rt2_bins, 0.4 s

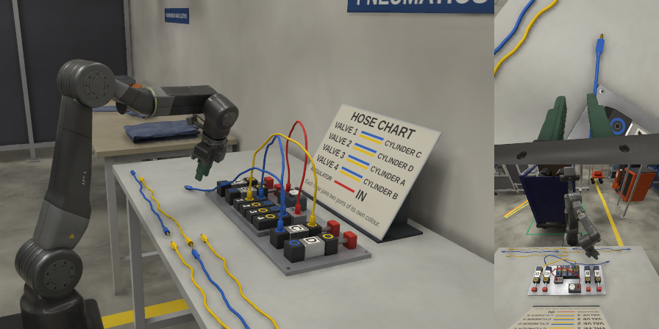R 507 206 90, -12 40 -91, 79 59 16, 24. Base. Camera 69 -1106 551, 39 87 -30, 92 -40 2

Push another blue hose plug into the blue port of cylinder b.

0 135 174 112 148 171 96 198 128 128 128
